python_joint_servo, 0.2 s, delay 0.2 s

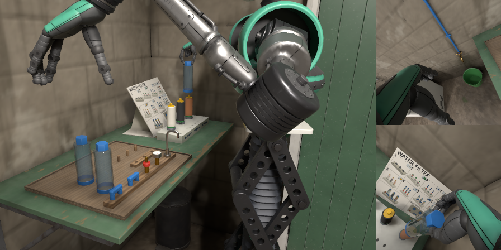R joints 14 70 45 53 60 -91 -41, 304 -770 382, 1 1 -100, 98 -17 1, 32, tips 14 22 124, 23 69 126, 6 69 125, -10 43 56, -22 42 51. L joints 21 70 16 112 72 -96 15, 418 425 462, 0 0 -100, -100 0 0, 96, tips 15 12 123, 21 -106 124, 4 -106 125, -13 -107 122, -28 -104 102. Torso joints 433. Base. Camera 174 944 542, 7 -95 -30, -100 -8 1
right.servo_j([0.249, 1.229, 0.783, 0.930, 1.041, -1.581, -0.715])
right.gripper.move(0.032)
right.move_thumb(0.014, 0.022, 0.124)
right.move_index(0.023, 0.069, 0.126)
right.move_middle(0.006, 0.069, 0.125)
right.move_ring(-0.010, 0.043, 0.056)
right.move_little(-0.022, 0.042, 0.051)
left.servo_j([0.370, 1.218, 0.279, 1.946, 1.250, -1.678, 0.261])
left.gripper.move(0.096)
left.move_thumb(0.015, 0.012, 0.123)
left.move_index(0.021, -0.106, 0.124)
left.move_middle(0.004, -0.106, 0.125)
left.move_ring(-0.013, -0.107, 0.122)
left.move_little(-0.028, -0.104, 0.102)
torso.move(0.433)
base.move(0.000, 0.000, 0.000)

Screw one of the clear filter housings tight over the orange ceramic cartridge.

right.servo_j([0.261, 1.248, 0.768, 0.862, 1.051, -1.560, -0.773])
right.gripper.move(0.017)
right.move_thumb(0.016, 0.043, 0.119)
right.move_index(0.023, 0.057, 0.123)
right.move_middle(0.006, 0.060, 0.122)
right.move_ring(-0.010, 0.044, 0.056)
right.move_little(-0.021, 0.041, 0.052)
left.servo_j([0.369, 1.218, 0.281, 1.947, 1.249, -1.678, 0.260])
